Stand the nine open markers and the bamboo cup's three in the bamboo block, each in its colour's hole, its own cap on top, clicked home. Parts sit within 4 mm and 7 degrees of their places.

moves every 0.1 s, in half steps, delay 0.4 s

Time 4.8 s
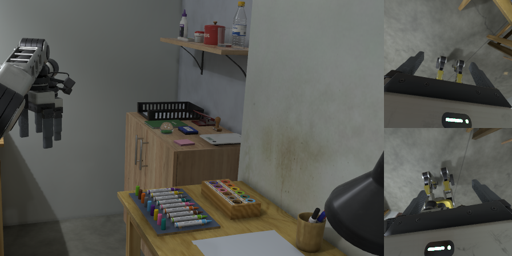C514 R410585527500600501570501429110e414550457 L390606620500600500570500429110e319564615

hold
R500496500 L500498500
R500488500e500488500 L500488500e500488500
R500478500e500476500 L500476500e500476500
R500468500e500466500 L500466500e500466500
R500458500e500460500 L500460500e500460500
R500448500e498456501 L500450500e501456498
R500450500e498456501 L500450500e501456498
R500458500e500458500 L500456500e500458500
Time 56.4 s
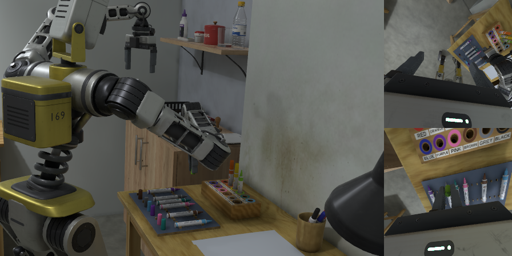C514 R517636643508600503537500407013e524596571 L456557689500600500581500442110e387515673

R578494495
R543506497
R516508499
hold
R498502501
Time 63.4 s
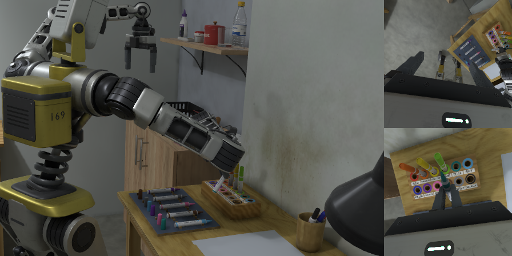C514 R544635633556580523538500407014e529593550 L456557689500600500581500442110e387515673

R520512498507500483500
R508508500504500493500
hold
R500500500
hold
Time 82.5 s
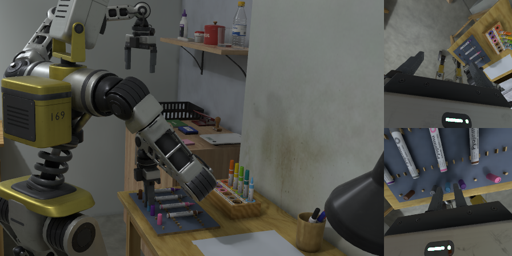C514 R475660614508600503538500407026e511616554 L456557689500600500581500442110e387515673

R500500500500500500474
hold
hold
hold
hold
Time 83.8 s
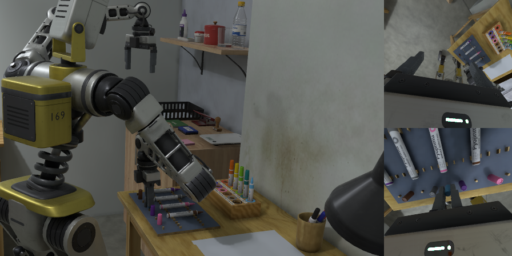C514 R476656614508600503538500408013e512615554 L456557689500600500581500442110e387515673

R624462514
R624464514
R624464516
R622462517
R622462515
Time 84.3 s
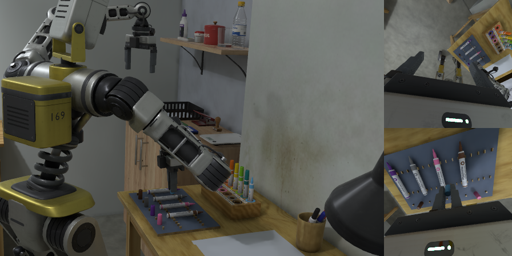C514 R503643617507600503538500407013e524602549 L456557689500600500581500442110e387515673

R622464515
R622466515
R615470513
R600480511
R569494508
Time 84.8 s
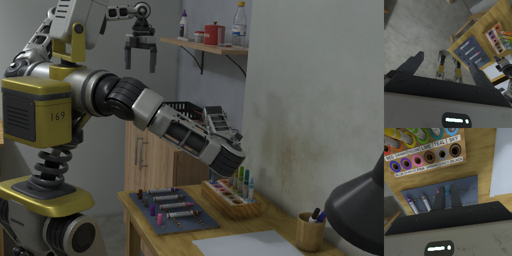C514 R533634620507600503538500407013e530592548 L456557689500600500581500442110e387515673

R539506505
R516510504
hold
hold
hold
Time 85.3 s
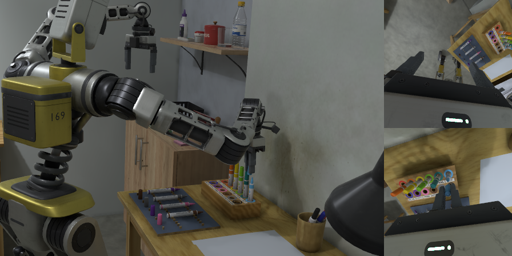C514 R559629623507600503538500407013e532587554 L456557689500600500581500442110e387515673

R500518500
R500534500
R498536501
R498530501
R500524500
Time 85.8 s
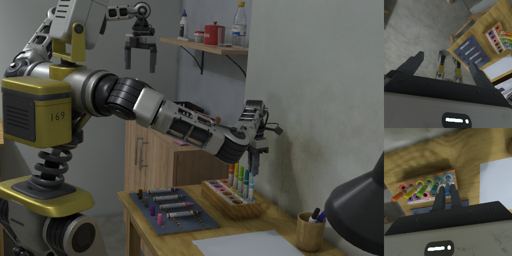C514 R560630623508600503538500407013e532588554 L456557689500600500581500442110e387515673

R499524498
hold
hold
R499512498
R499502498498500501512
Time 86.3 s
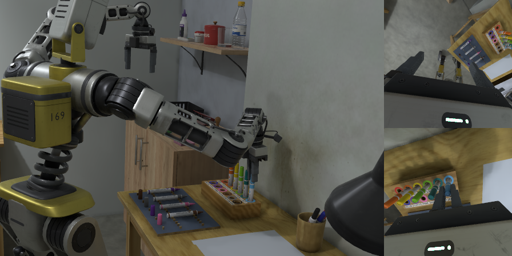C514 R560637623508600504538501407013e531590554 L455557689500600500581500442110e387515673

R499500498
R500498500
hold
R500494500
R500476500
R496454501
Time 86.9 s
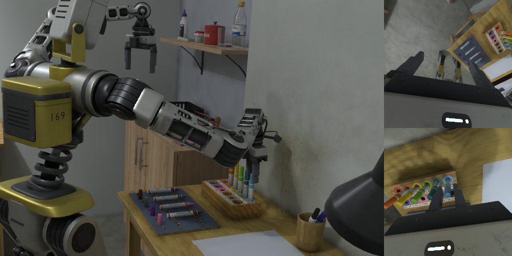C514 R560637623508600503538500407025e531590554 L456557689500600500581500442110e387515673

R489432505499500502500
R480426508497500505500e510470518
R467448514496500507500
R454482520495500510500
R434516531494500514500e495502531
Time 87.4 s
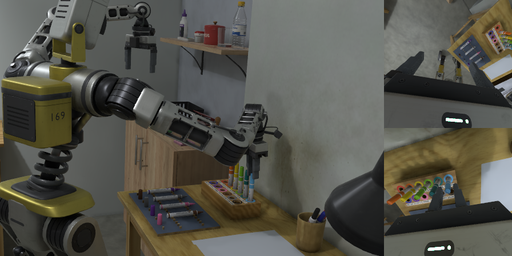C514 R559630623508600503538500407025e532587555 L456557689500600500581500442110e387515673

R416538538493502519500e490510536
R403548544492502521500e486512544
R395552547491500524500e480516550
R395552547491500524500
R393554545491500524500
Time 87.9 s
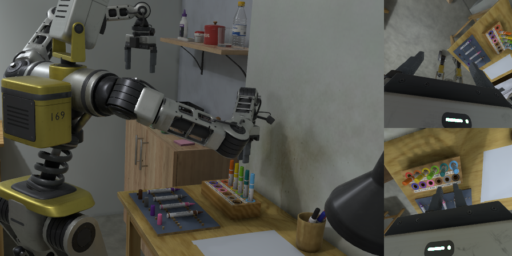C514 R546623629498600499538500407025e531586563 L456557689500600500581500442110e387515673

R393554545491500524500
R393550547491500524500
R395550547491500524500
R397550546492500521500
R405550544493500519500
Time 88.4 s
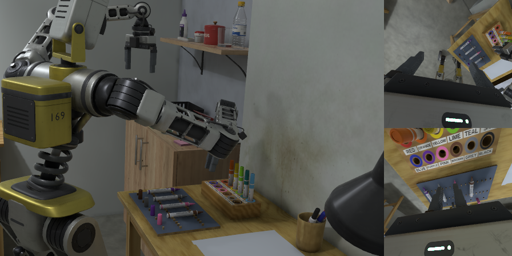C514 R515639644474596489537500407025e523593578 L456557689500600500581500442110e387515673

R417548536493500517500
R446540523495500512500
R476530511
R493516504501500502500
hold
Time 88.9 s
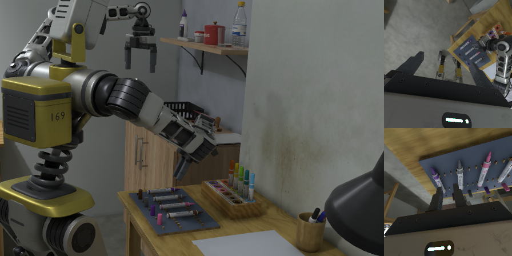C514 R489652656456588482537499407025e507599594 L456557689500600500581500442110e387515673

R501500502
hold
hold
hold
hold
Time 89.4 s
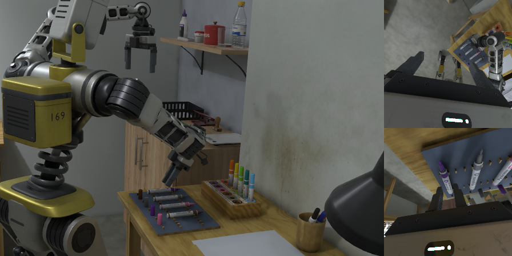C514 R486656658453586481538500407025e504599597 L456557689500600500581500442110e387515673

R502516499
R500530500
R500532500
R500524500
R500514500
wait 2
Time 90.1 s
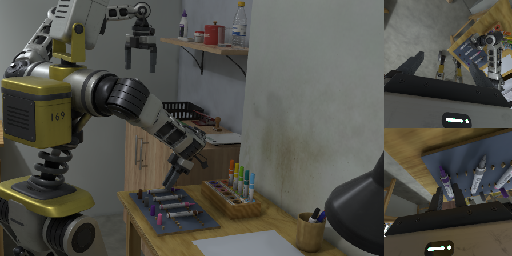C514 R486661658453586481538500407025e502600598 L456557689500600500581500442110e387515673

R499500498500500500475
hold
R500500500
hold
hold
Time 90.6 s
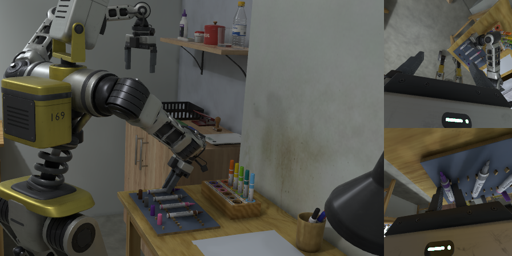C514 R486663658454587481538500407015e501600598 L456557689500600500581500442110e387515673

hold
hold
hold
R501498502
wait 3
R500484500502500499500
R506466500503500495500
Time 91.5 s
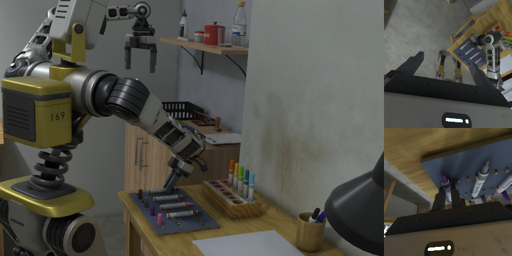C514 R486663658454586481538500407014e501600598 L456557689500600500581500442110e387515673

R527454500507500481500e539488478
R549446502513500469500
R566446503520500456500
R575450500522500447500
R575454500523500445500
R571458499525500444500
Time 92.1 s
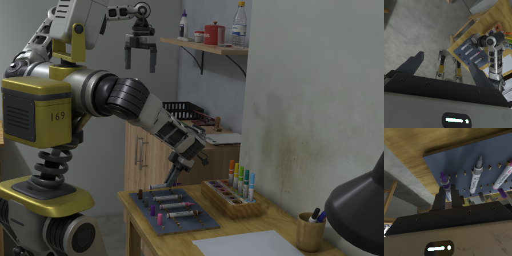C514 R490655658463591485538500407014e509598593 L456557689500600500581500442110e387515673

R568462498524500442500
R566464497524500442500
R563468493524500442500
R560472492525500444500
R558476493523500445500e516492476
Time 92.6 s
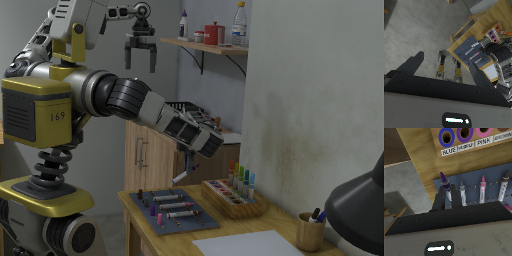C514 R511641657517598507538500407014e520593583 L456557689500600500581500442110e387515673

R554480492523502445500e513494479
R550488493522502447500
R544498493519500454500
R529508493513500469500
R515512495507500483500
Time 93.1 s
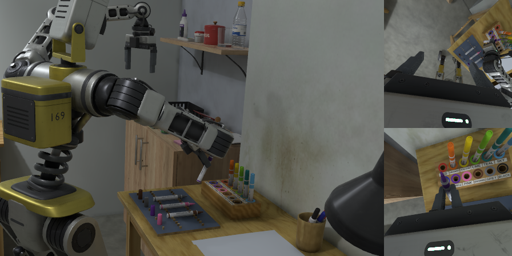C514 R526634655560576525538500407014e525591576 L456557689500600500581500442110e387515673

R504508501504498493500
hold
hold
hold
R500510500
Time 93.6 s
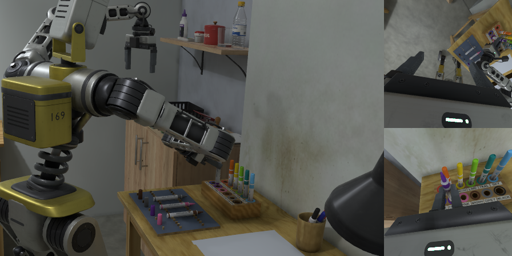C514 R534635654580551533538501407014e524594573 L456557689500600500581500442110e387515673

R502522499499502498500
R500538500
R500546500
R500544500e492510502
R500534500
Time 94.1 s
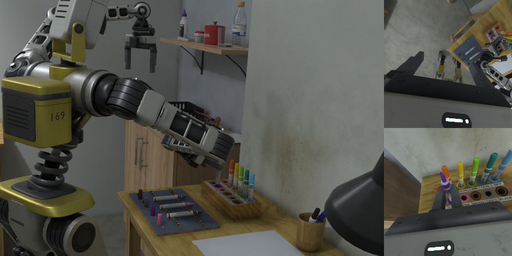C514 R534638654580550533538500407014e524595574 L456557689500600500581500442110e387515673

R500518500
hold
hold
R500500500
hold
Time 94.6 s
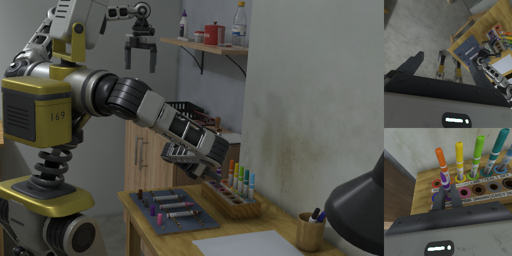C514 R534647654581549533538500407014e521598575 L456557689500600500581500442110e387515673

R500500500498500501512
hold
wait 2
R492498494501500502500
R474494483498500507500
R451494463495500516500
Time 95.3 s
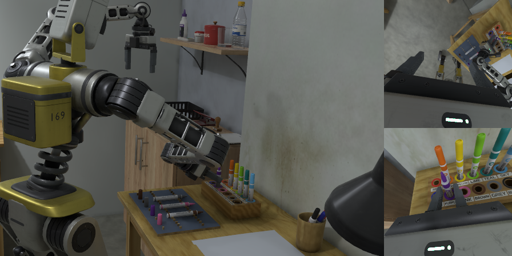C514 R534647654580550532538499407026e521598575 L456557689500600500581500442110e387515673

R430498442488500529500
R417504427482500537500e512500469
R410510417480500544500e510502465
R407512414481500546500e507506462
R404510412479500546500e503510463
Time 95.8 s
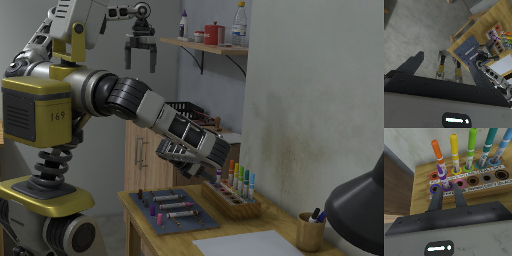C514 R524646646573561530538501407026e522599570 L456557689500600500581500442110e387515673

R404510412479502548500e500512465
R404510412479502548500e498514461
R407512415479500546500e497514461
R413514422481500541500e495514464
R436516440485500532500
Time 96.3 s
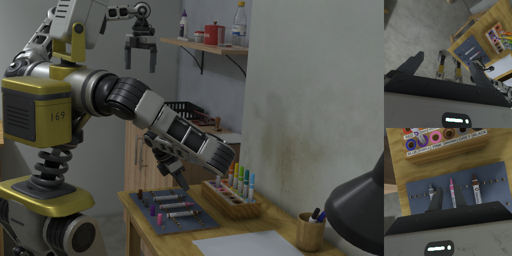C514 R499649624541590517538501407026e524600560 L456557689500600500581500442110e387515673

R462518466491500519500
R483516484497500509500
R492508494
R498502499
hold
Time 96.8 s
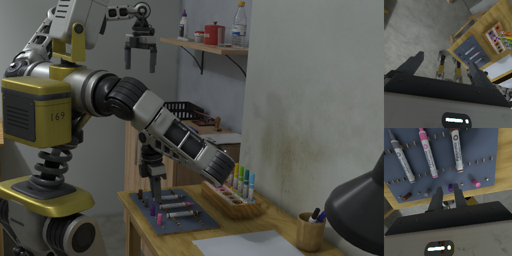C514 R479652607510599504538500407026e523604552 L456557689500600500581500442110e387515673

hold
R500520500
R500540500
R500542500498500501500
R500534500
R500518500
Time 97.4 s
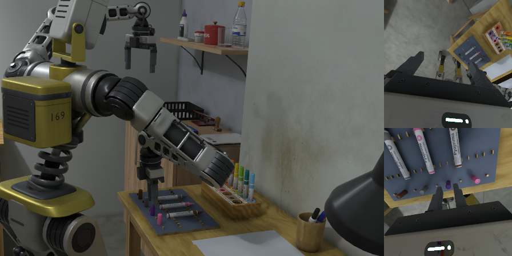C514 R478654606508600504538500407026e522604551 L456557689500600500581500442110e387515673

hold
hold
R500500500500500500474
hold
hold
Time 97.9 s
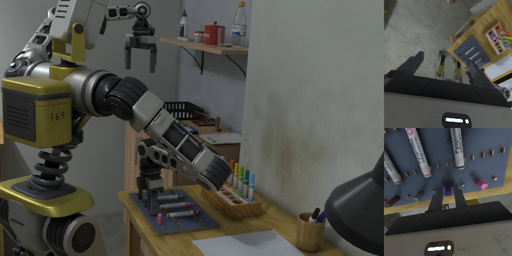C514 R478662606508600503538500407026e521606550 L456557689500600500581500442110e387515673

hold
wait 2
R500478500
R503456503
R517448514
R532448528
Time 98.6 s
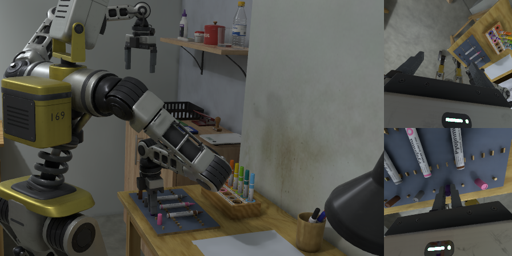C514 R478662606508600503538499407013e521606549 L456557689500600500581500442110e387515673

R558448551e524464524
R580452570e525458528
R590454581
R592456583
R592456583502500499500
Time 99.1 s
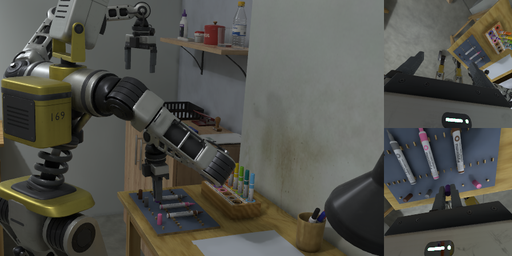C514 R488647614508600503538500407013e525601553 L456557689500600500581500442110e387515673

R594456582
R595456584
R592458583
R587464578
R577474568
